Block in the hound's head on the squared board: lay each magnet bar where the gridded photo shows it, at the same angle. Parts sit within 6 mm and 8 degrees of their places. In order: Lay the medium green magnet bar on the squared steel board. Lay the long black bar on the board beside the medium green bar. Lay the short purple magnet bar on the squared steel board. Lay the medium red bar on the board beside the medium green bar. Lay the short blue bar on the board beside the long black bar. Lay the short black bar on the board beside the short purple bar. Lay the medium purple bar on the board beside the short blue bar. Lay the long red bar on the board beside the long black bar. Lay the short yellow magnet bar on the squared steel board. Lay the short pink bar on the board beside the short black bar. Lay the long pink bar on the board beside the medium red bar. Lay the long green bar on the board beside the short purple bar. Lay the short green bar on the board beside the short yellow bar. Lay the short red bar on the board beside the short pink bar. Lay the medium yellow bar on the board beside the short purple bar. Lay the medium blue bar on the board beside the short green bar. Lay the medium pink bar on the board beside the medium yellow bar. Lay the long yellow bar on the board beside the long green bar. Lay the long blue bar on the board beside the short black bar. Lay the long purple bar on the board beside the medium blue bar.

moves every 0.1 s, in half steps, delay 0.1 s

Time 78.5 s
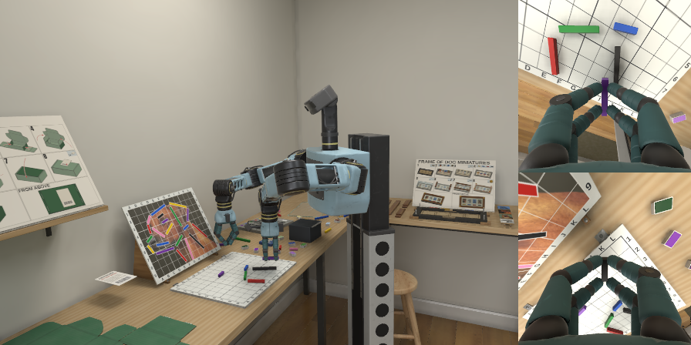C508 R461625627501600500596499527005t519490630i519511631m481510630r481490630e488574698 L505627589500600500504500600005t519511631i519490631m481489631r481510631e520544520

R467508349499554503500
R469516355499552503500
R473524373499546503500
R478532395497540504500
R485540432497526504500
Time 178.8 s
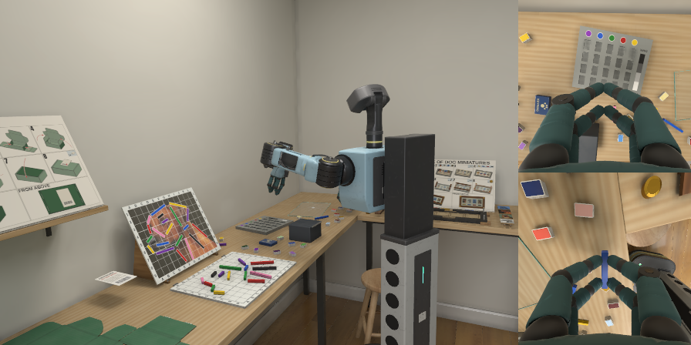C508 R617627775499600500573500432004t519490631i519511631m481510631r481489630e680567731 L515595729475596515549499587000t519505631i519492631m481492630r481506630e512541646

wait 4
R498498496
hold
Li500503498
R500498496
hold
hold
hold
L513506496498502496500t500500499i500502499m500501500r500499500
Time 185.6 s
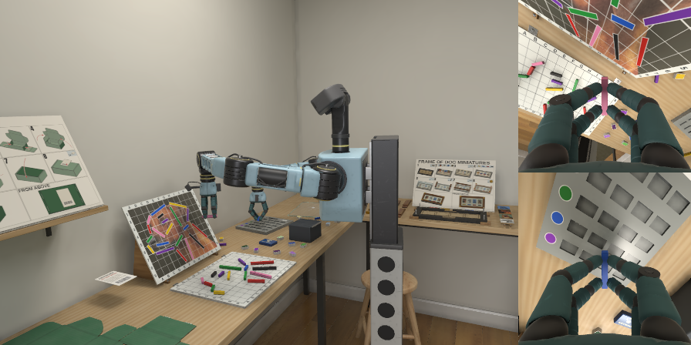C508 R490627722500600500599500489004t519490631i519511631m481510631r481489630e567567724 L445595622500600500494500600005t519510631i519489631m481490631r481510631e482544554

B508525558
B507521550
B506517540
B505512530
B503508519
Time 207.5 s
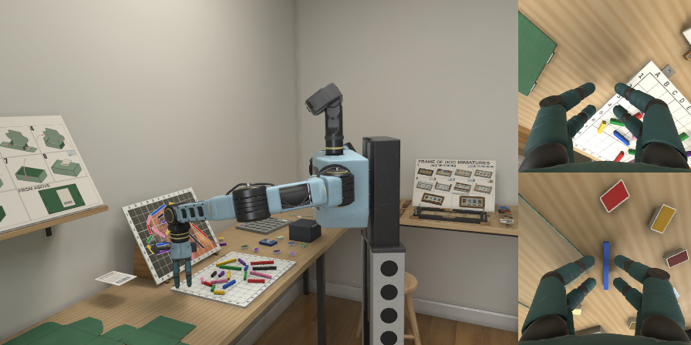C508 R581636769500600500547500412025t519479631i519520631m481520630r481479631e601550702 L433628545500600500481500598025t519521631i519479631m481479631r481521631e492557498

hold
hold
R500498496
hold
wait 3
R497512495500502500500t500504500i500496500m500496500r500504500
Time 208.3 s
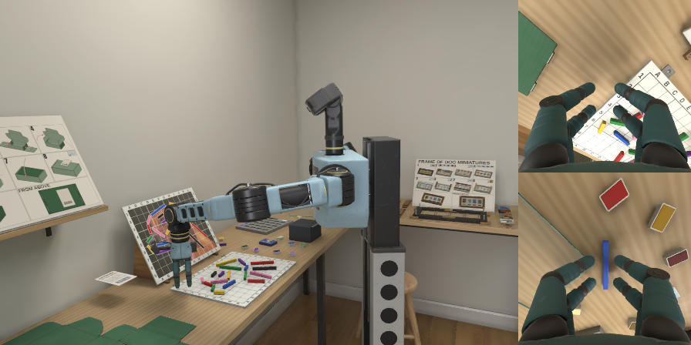C508 R581636769500600500547500412025t519479631i519520631m481520630r481479631e601550702 L433628545500600500481500598025t519521631i519479631m481479631r481521631e492557498

R493524490
R494528492i500496500
R497522495t500504500i500496500m500497500r500504500
R501512497i500496500m500497500r500504500
Rt500504500i500496500m500496500r500504500
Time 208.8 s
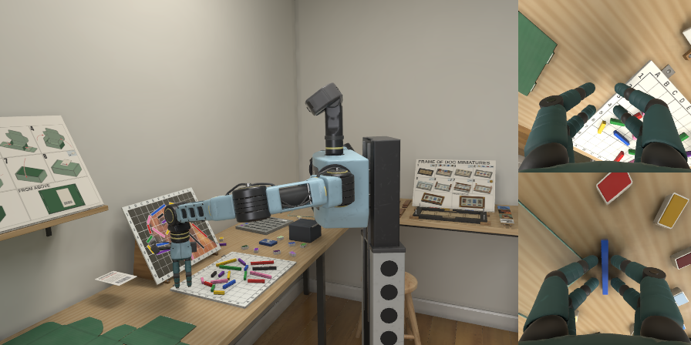C508 R580641768500600500546500411015t519484631i519515631m481516630r481484631e600551703 L433628545500600500481500598025t519521631i519479631m481479631r481521631e492557498

Rt500504501i500496501m500497501r500504501
R503498496i500496500m500496500r500504500
R502486499t500504500i500496500m500496500r500504500
R500470496t500506500i500495500m500495500r500505500
R488452484500498500500t500502499i500498499m500499499r500502499
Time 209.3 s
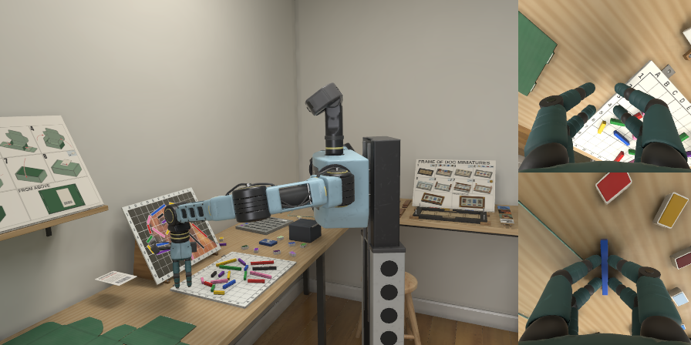C508 R580640768500600500546500411006t519489632i519512631m481512631r481489631e600551703 L433628545500600500481500598025t519521631i519479631m481479631r481521631e492557498

R469440464500496500500t500504498i500492496m500494497r500507497e523462480
R438440432500492500500t500505497i500490495m500492496r500508496e530452470
R412442407500488500500e529452468
R396450388500484500500i500492497e522454472
R391456382500482500500e514460478
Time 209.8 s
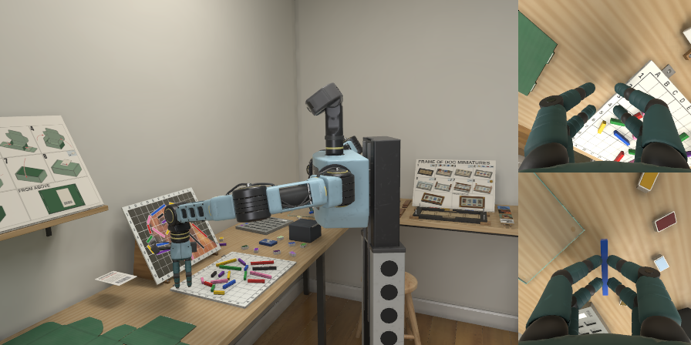C508 R569629756501600500551500414004t519490631i519510631m481511630r481490631e605542698 L433628545500600500481500598025t519521631i519479631m481479631r481521631e492557498

R392466379498482501500e503468488
R391476377498484501500e493478499
R393486376496484502500e484486508
R392492375496484502500e474496519
R394496374498484501500e465504528
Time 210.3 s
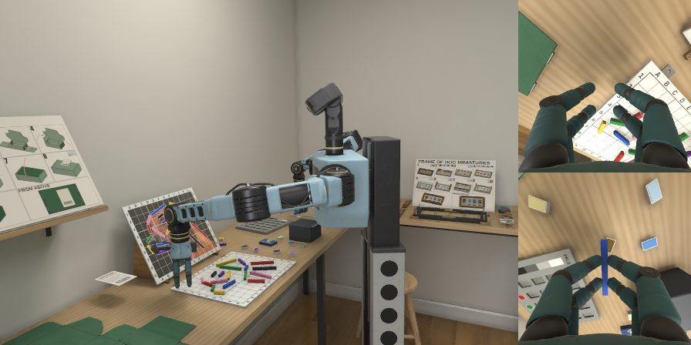C508 R546623731501600501561500421005t519490631i519511631m481511630r481490631e606535695 L433628545500600500481500598025t519521631i519479631m481479631r481521631e492557498

R396498373498484501500e456512537
R397500372498484501500e444522545
R397500372499484503500
R397500372499484503500
R398498369499484503500
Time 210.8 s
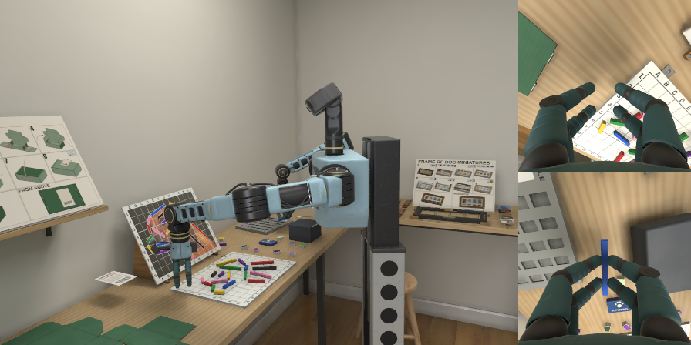C508 R523623705501600501570500428005t519490631i519511631m481511630r481490631e596538703 L433628545500600500481500598025t519521631i519479631m481479631r481521631e492557498

R400498368498484501500
R402498368498484501500
R403500369498482501500
R405500369499484503500
R406498368497484504500
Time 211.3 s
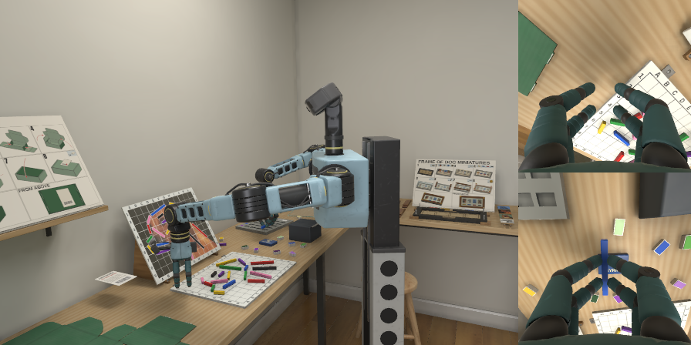C508 R502623677501600501578499438005t519490631i519511631m481511630r481490631e570551713 L433628545500600500481500598025t519521631i519479631m481479631r481521631e492556498

R407498365499484503500e339576472
R409498364498484501500e338568450
R409498364498484501500
R412498365498484501500
R414498364499482503500
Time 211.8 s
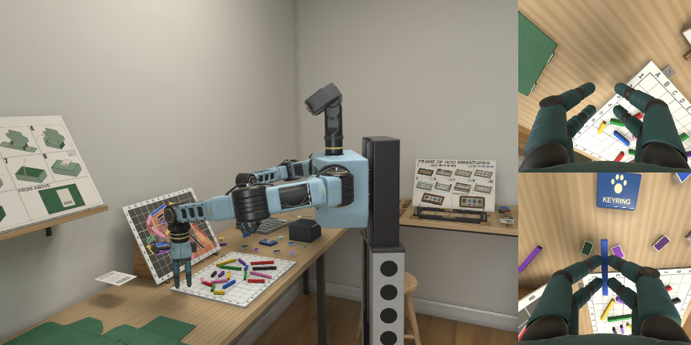C508 R482623649501600500585499447005t519490631i519511631m481511630r481490631e536567707 L433628545500600500481500598025t519521631i519479631m481479631r481521631e492556498

R415500363499482503500
R415500361499484503500
R415502361499484503500
R416506361499484503500
R417514362499484503500
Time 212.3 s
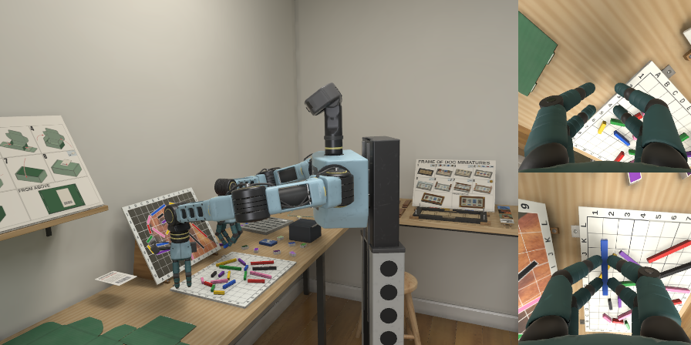C508 R463623619502600500591499458005t519490631i519511631m481511630r481490631e510574683 L433628545500600500481500598025t519521631i519479631m481479631r481521631e492556498

R422524367499484503500
R431534382499486503500
R444540403500488504500
R461548434500492504500
R478550464
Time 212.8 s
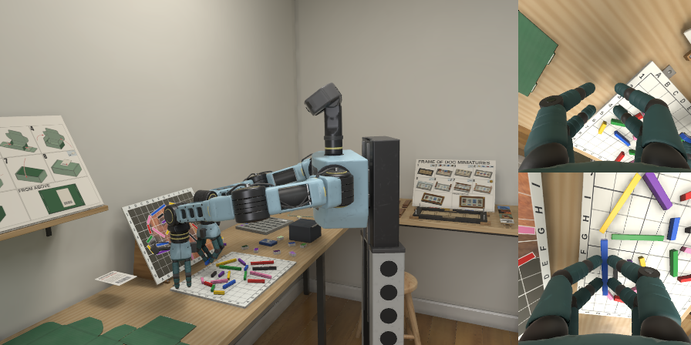C508 R448629593502600501595499467005t519490631i519511631m481511630r481490631e498573653 L433628545500600500481500598025t519521631i519479631m481479631r481521631e492556498

R489538487
R497520499497498504500
hold
hold
R502500504500500500500
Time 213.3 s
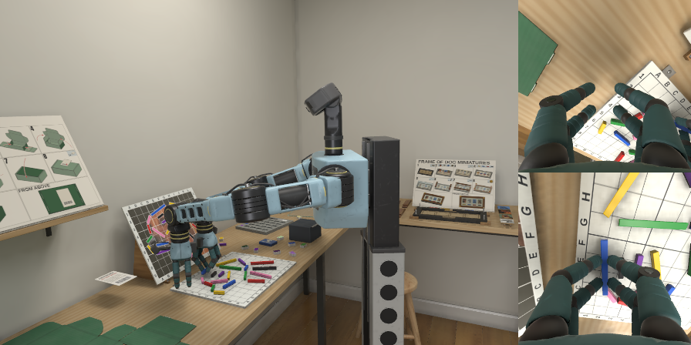C508 R446635590500600500595500469005t519490631i519511631m481511630r481490631e498575646 L433628545500600500481500598025t519521631i519479631m481479631r481521631e492556498

hold
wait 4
R504498503
R504498505
hold
hold
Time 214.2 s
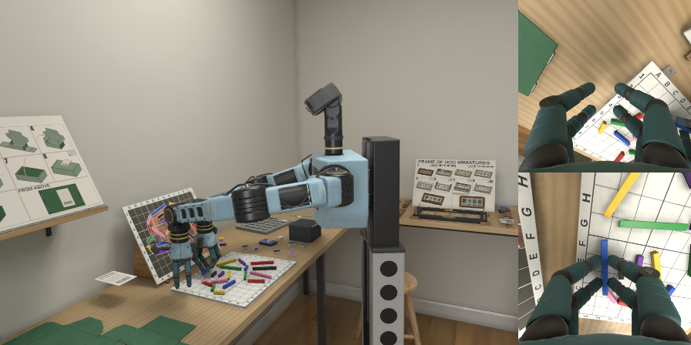C508 R446635590500600500595500469005t519490631i519511631m481511630r481490631e498575646 L433628545500600500481500598025t519521631i519479631m481479631r481521631e492556498

hold
hold
R500502500498502501500
R499506498
R499514498
R500518500
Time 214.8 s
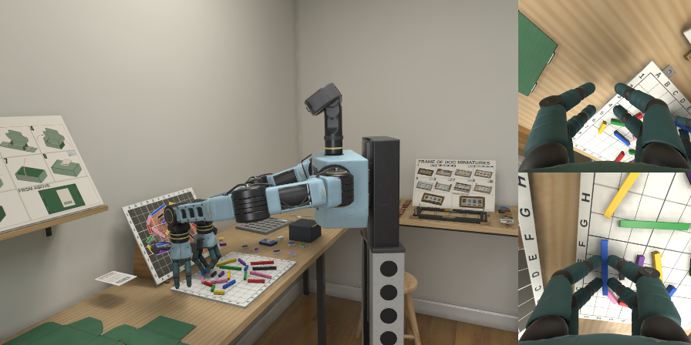C508 R446636590500600500595500468005t519490631i519511631m481511630r481490631e498575647 L433628545500600500481500598025t519521631i519479631m481479631r481521631e492556498

R502518499
R503516501
R503510501
hold
hold
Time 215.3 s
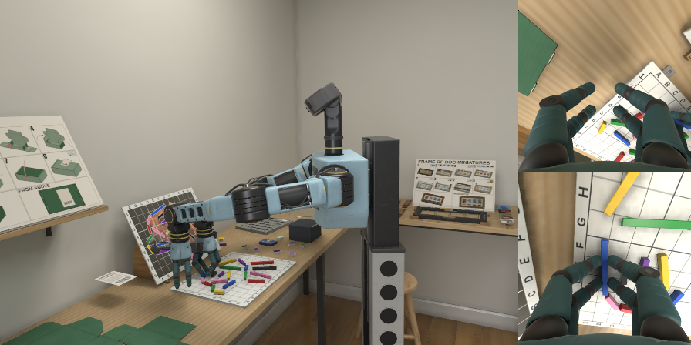C508 R445639590500600500595500468005t519490631i519511631m481511630r481490631e498577645 L433628545500600500481500598025t519521631i519479631m481479631r481521631e492556498

Rt500503499i500493497m500494498r500505498
R503498501t500501499i500498499m500498499r500502499
Rt500499500i500501500m500501500r500499500
R503494501t500497500i500503500m500503500r500497500
R504482503t500495500i500505500m500505500r500495500
R504466505t500491500i500509500m500509500r500491500
R515442513499494503500m500506500
R531422527500482504500i500505500m500504500
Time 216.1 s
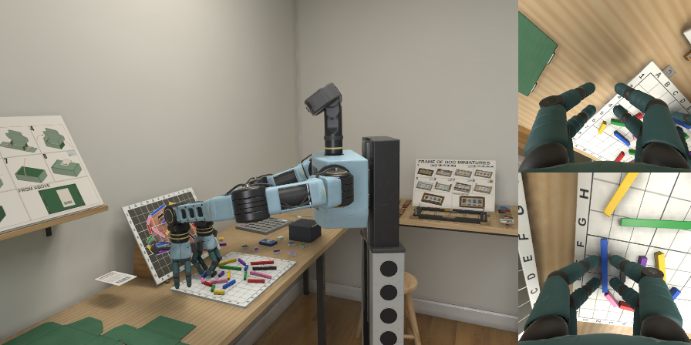C508 R446637590500600500595500468016t519484631i519516631m481516631r481485631e498576646 L433628545500600500481500598025t519521631i519479631m481479631r481521631e492556498

R561410552500462509500t500499500
R588410580500444513500
R599414598502430517500
R597422606504424518500
R584432608509422518500
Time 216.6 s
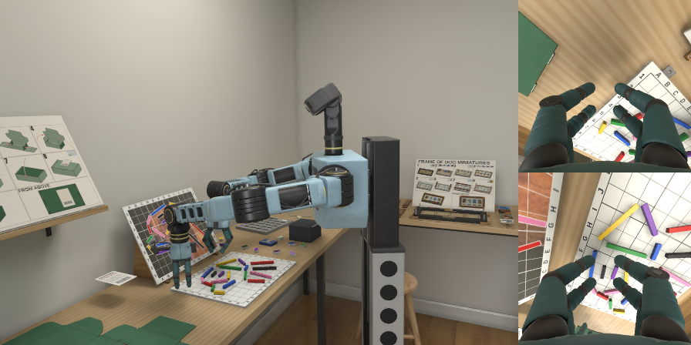C508 R458619601491600498600508496025t519480631i519521631m481520631r481479631e501571668 L433628545500600500481500598025t519521631i519479631m481479631r481521631e492556498

R571442608511422517500
R554454610513422518500
R538464610516422519500
R523478611518424518500
R508490612519424520500
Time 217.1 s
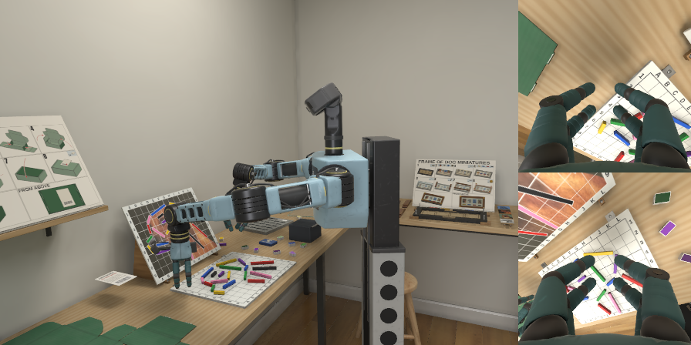C508 R471607624478597496583521551025t519480631i519521631m481520631r481479631e517564694 L433628545500600500481500598025t519521631i519479631m481479631r481521631e492556498

R491504614521424521500
R477516612522426523500
R461530612524426522500
R448542612527428523500
R435554612528430522500
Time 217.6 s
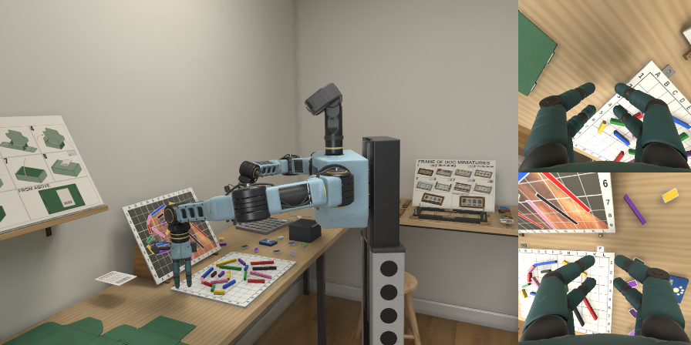C508 R468609648465594494540520590025t519480631i519521631m481520631r481479631e538561708 L433628545500600500481500598025t519521631i519479631m481479631r481521631e492557498

R426564608528434522500
R427574591526444521500
R436582574521456516500
R457588548515472513500
R475586526511484508500
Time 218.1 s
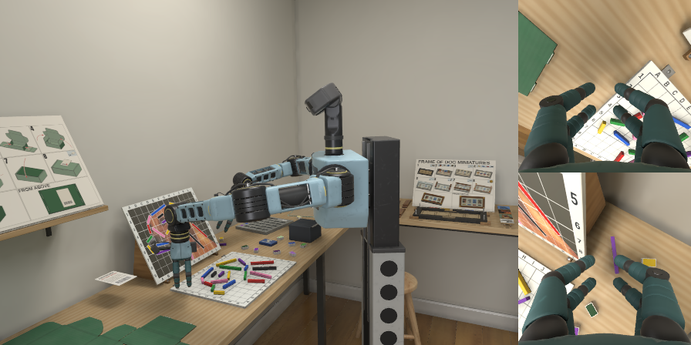C508 R453623669455589493494505600025t519480631i519521631m481520631r481479631e544563710 L433628545500600500481500598025t519521631i519479631m481479631r481521631e492556498

R491562509504492505500
hold
hold
hold
hold
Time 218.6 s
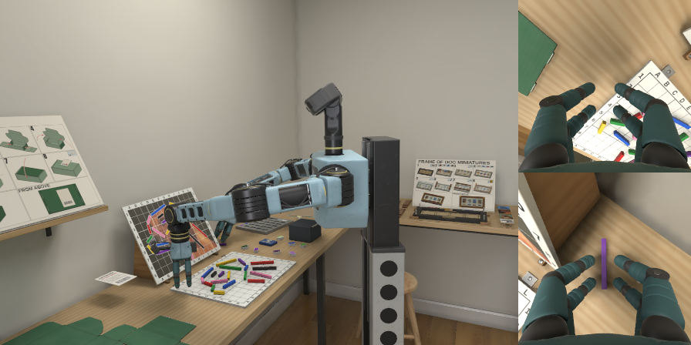C508 R449634673453588493486500599025t519480631i519521631m481520631r481479631e543566709 L433628545500600500481500598025t519521631i519479631m481479631r481521631e492556498

hold
hold
R500498496
R499498494
hold
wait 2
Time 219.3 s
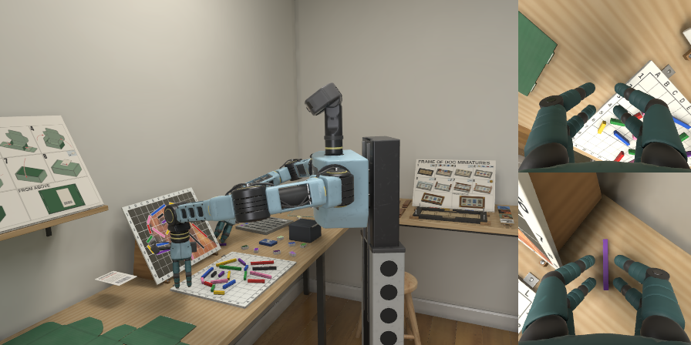C508 R449634672453588493486501599025t519480631i519521631m481520631r481479631e542567709 L433628545500600500481500598025t519521631i519479631m481479631r481521631e492556498

R503512501t500505500i500495500m500496500r500505500
R504524503501498502500
R504530503t500505500i500495500m500496500r500505500
R503524501t500505500i500495500m500496500r500505500
Rt500505500i500495500m500496500r500505500
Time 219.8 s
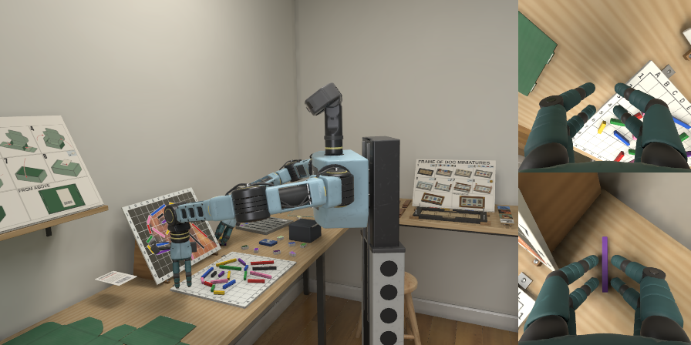C508 R449638673452588493485500599015t519485631i519516631m481516631r481484631e542567709 L433628545500600500481500598025t519521631i519479631m481479631r481521631e492556498

R504506498t500505500i500495500m500496500r500505500
Rt500505500i500495500m500496500r500505500
Rt500505500i500495500m500496500r500505500 L502500499
Rt500505500i500495500m500496500r500505500
R501502502502500499500t500504500i500495500m500501500r500501500
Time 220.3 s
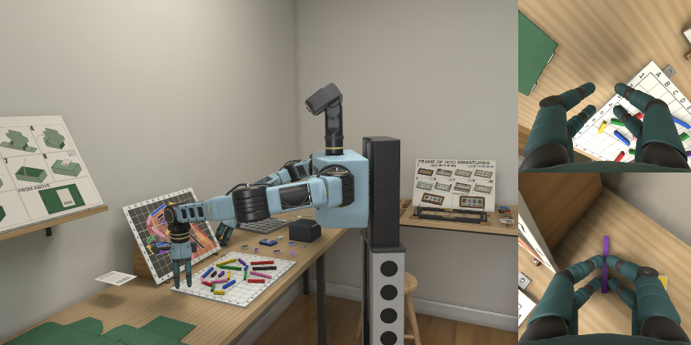C508 R449639672452587492485500599000t519493631i519509631m481512631r481488631e542568709 L433628545500600500481500598025t519521631i519479631m481479631r481521631e492556498

R501488502t500502499i500497499m500497499r500504498e494488501
R501466502t500504497i500493496m500492497r500509496e499484503
R501424502t500502498i500496497m500495498r500506498
R503390501
R504368498
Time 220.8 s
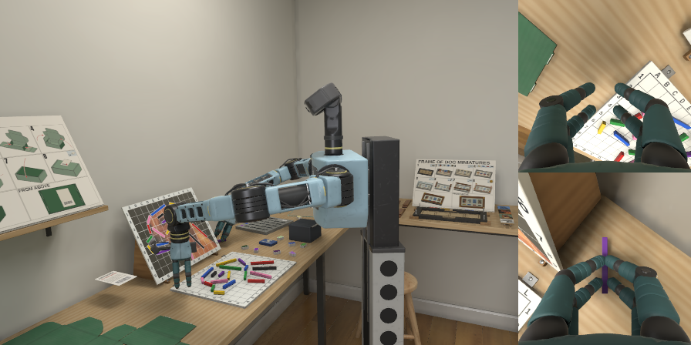C508 R449631673452588493485500599000t519494630i519507631m481511631r481489631e542566709 L433628545500600500481500598025t519521631i519479631m481479631r481521631e492557498

R501364497
R501366497
R501372497
R502378499
R502386499
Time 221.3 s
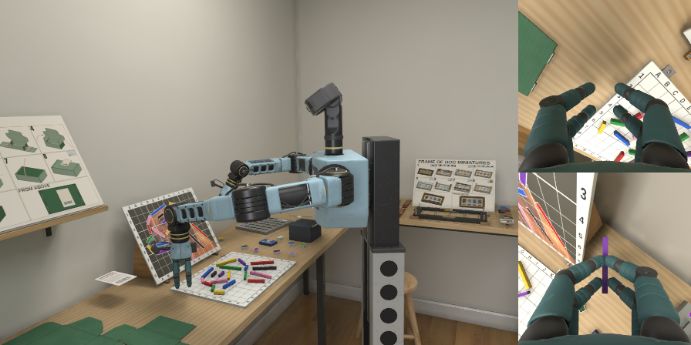C508 R449604673452588493485500599000t519494630i519507630m481511631r481490631e544559711 L433628545500600500481500598025t519521631i519479631m481479631r481521631e492556498

R502394499
R501406497
R502418495
R505430487500498500500
R512442456501490497500e473482491 Le497502504
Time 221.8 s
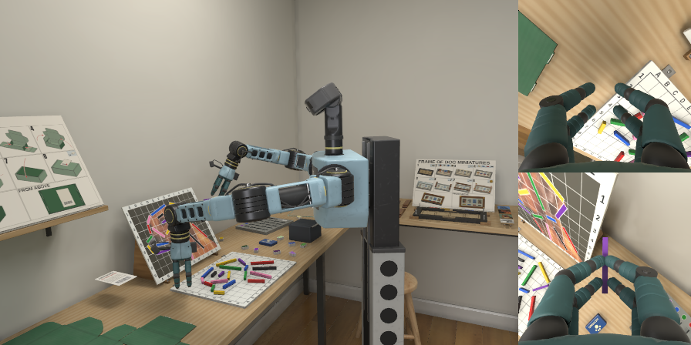C508 R449583672452588493485500599000t519494630i519507630m481511631r481490631e542555710 L433628545500600500481500598025t519521631i519479631m481479631r481521631e492556498

R520456423501484497500
R527470391501478497500
R530482374501474497500
R532490364501472497500
R535496363500470496500
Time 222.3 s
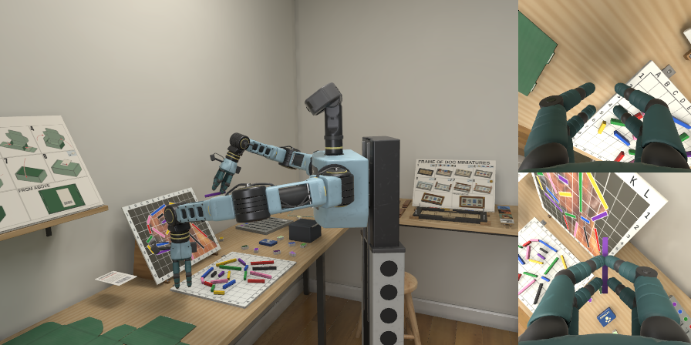C508 R454576654455589488472499596000t519494630i519507630m481511631r481490631e535553707 L433628545500600500481500598025t519521631i519479631m481479631r481521631e492557498

R535498363500470496500t500501499i500497499
R535502363501470497500e431492454
R533510363499470498500e433490450
R535520363497470499500t500502500e433500444
R535534363497470499500e435508440 Le499508503
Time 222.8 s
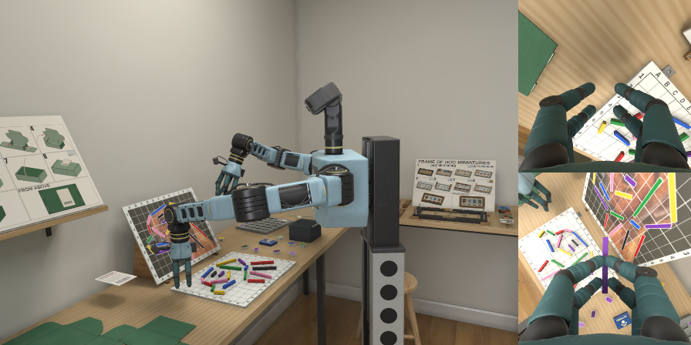C508 R461576624461590479452499588000t519494630i519507630m481511631r481490631e521551699 L433628545500600500481500598025t519521631i519479631m481479631r481521631e492556498

R535546363498472501500
R533562363498472501500t500502499
R533572363496470502500
R533586363496470502500
R534598365496470502500
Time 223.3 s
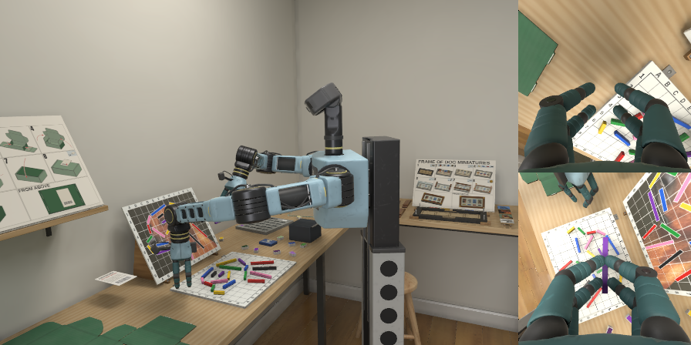C508 R468588594466590471434500575000t519494630i519507631m481511631r481490631e507554684 L433628545500600500481500598025t519521631i519479631m481479631r481521631e492557498

R535608367495472503500
R534616374495472503500
R530624392495476504500
R523630415497482504500 L503498501
R516636446497488504500
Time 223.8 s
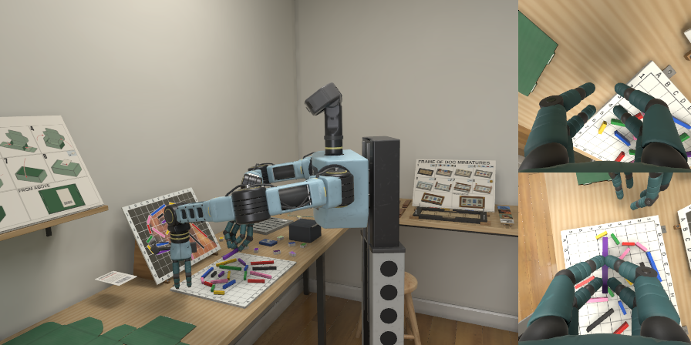C508 R474612567472589463421500561000t519494630i519507631m481511631r481490631e499565665 L433628545500600500481500598025t519521631i519479631m481479631r481521631e492557498

R510632471
R506596490496496502500
R504550500498498501500
R502516504
hold
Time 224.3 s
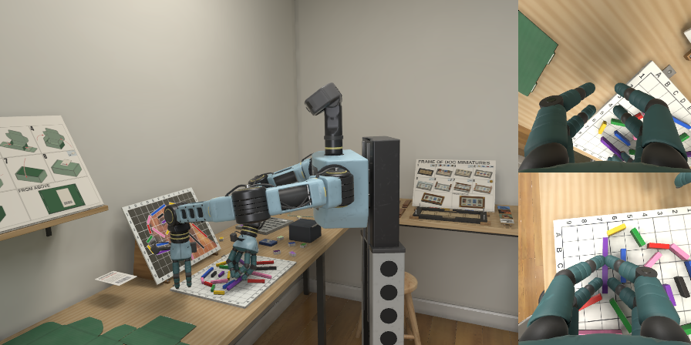C508 R476632561472588461418500557000t519494630i519507631m481511631r481490631e500576659 L433628545500600500481500598025t519521631i519479631m481479631r481521631e492557498

hold
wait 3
R501500506
hold
hold
hold
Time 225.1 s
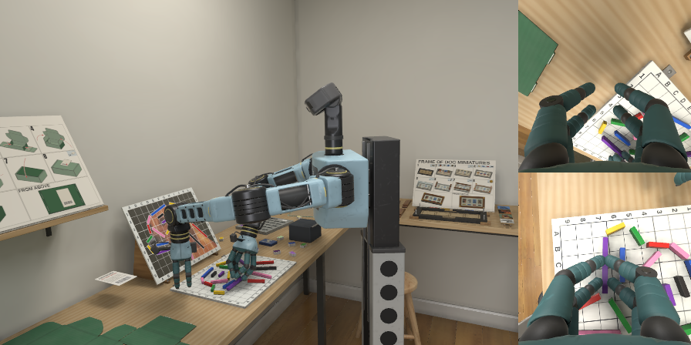C508 R476633562472588461418500557000t519494630i519507631m481511631r481490631e500576659 L433628545500600500481500598025t519521631i519479631m481479631r481521631e492557498

hold
R503502501500498500500
R503508501500496500500
R503514501
R501518502
R501518502
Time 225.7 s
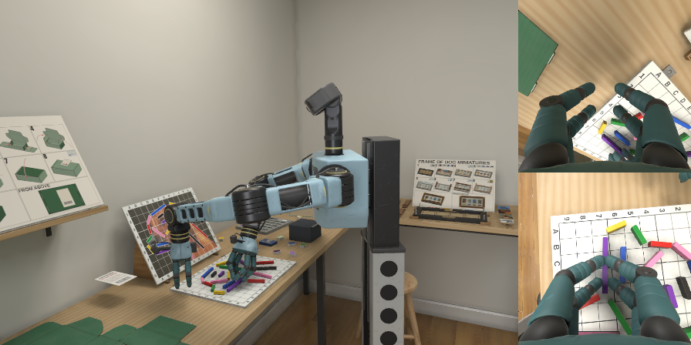C508 R476635562473588461417500556000t519494630i519507631m481511631r481490631e500577659 L433628545500600500481500598025t519521631i519479631m481479631r481521631e492557498

R503518501
hold
R503506501
hold
hold
Rt500501500i500498499m500496499r500503499 L503468501
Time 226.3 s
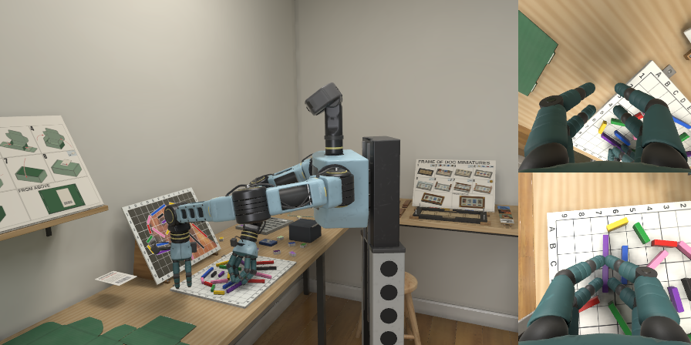C508 R476637562473588460417500556000t519494630i519507631m481512631r481490631e500578659 L433628545500600500481500598025t519521631i519479631m481479631r481521631e492557498

R501500502t500494501i500504500m500501500r500497500 L503438501
Rt500488500i500511500m500507500r500491500 L501420502
R503496501t500487500i500513500m500509500r500490500 L503424501
R503484501t500491500m500509500r500490500 L501440502
R499468503m500508501 L503458501
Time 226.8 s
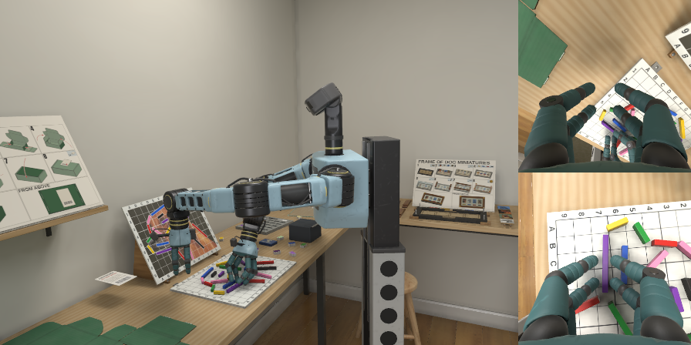C508 R476637562473588461417500556019t519482631i519517631m481517630r481483631e500578659 L433616545499600500481500598025t519521631i519479631m481479631r481521631e492553496

R487446515505500496500r500498500 L503476501
R471432532512500492500m500501500
R441426562523500484500m500499500
R416426588533500477500
R400430605541500471500
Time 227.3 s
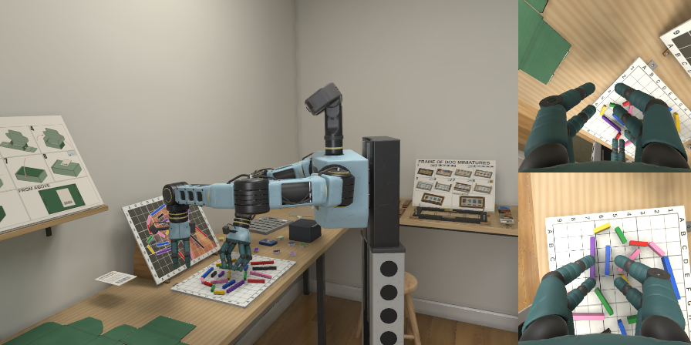C508 R469625569478592468417500556025t519480631i519521631m481522631r481479631e498571661 L433612544500600500481500598025t519521631i519479631m481479631r481521631e493551496

R396434606543500470500
R407442597540500472500
R424452582533500477500
R450466558523500484500
R470476535
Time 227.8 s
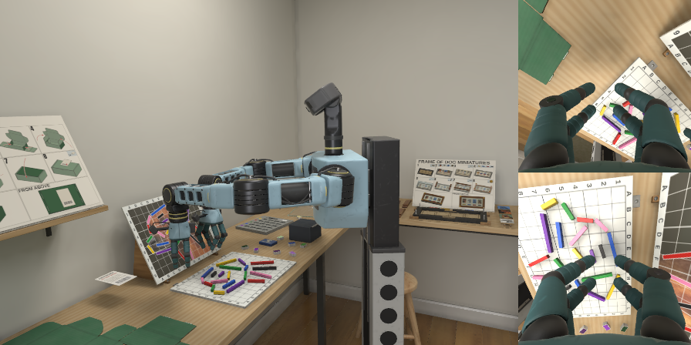C508 R450613590498600495417501556025t519480631i519521631m481521631r481479631e496559656 L433612544500600500481500598025t519521631i519479631m481479631r481521631e493551496

R488488517507500496500
hold
hold
hold
hold
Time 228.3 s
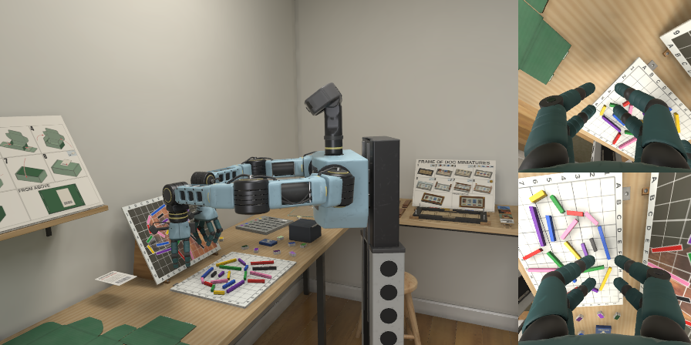C508 R447611592501600499417501556025t519480631i519521631m481521631r481479631e495556653 L433612544500600500481500598025t519521631i519479631m481479631r481521631e493551496

hold
hold
hold
hold
hold
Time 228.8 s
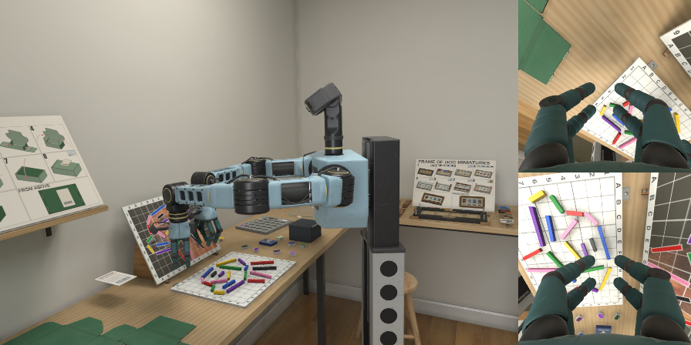C508 R447611592500600500417501556025t519480631i519521631m481521631r481479631e495556653 L433612545500600500481500598025t519521631i519479631m481479631r481521631e493551496

hold
hold
hold
hold
hold
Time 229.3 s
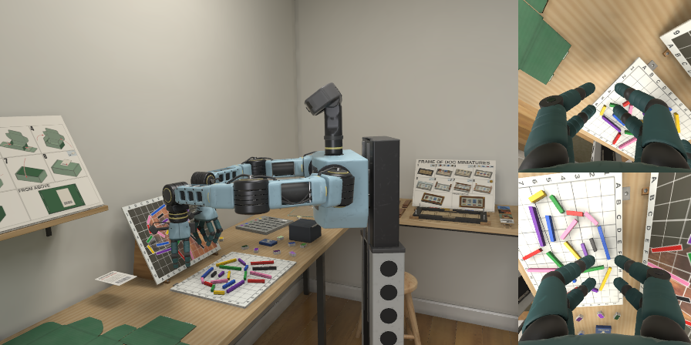C508 R447611592500600500417501556025t519480631i519521631m481521631r481479631e495556653 L433612545500600500481500598025t519521631i519479631m481479631r481521631e493551496

done
